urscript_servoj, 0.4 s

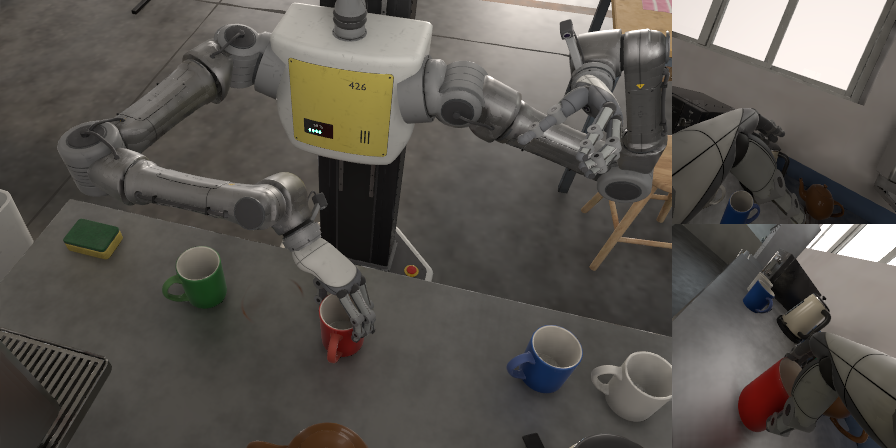R joints 84 37 -66 106 -119 51 -153, 545 130 71, 27 15 -95, 39 89 25, 76, tips 11 6 134, 25 101 138, 6 96 136, -11 99 131. L joints -4 66 79 136 -93 81 -99, 350 391 354, 73 -58 -37, -68 -64 -35, 104, tips 9 10 133, 25 -112 135, 7 -113 135, -11 -113 131. Torso joints 590. Camera 1032 257 893, -63 -18 -76, -28 96 0
servoj([1.4725, 0.6444, -1.1581, 1.8561, -2.0741, 0.8920, -2.6683]) # right
rq_move(68) # right
set_thumb([0.011, 0.006, 0.134]) # right
set_index([0.025, 0.101, 0.138]) # right
set_middle([0.006, 0.096, 0.136]) # right
set_ring([-0.011, 0.099, 0.131]) # right
servoj([-0.0625, 1.1539, 1.3763, 2.3760, -1.6196, 1.4181, -1.7211]) # left
rq_move(0) # left
set_thumb([0.009, 0.010, 0.133]) # left
set_index([0.025, -0.112, 0.135]) # left
set_middle([0.007, -0.113, 0.135]) # left
set_ring([-0.011, -0.113, 0.131]) # left
set_torso([0.590])

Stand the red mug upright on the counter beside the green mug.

servoj([1.5069, 0.6573, -1.1387, 1.8523, -2.0255, 0.9050, -2.6812]) # right
rq_move(107) # right
set_thumb([0.012, 0.041, 0.129]) # right
set_index([0.024, 0.091, 0.139]) # right
set_middle([0.006, 0.081, 0.133]) # right
set_ring([-0.011, 0.097, 0.131]) # right
servoj([-0.0625, 1.1541, 1.3782, 2.3765, -1.6186, 1.4190, -1.7205]) # left
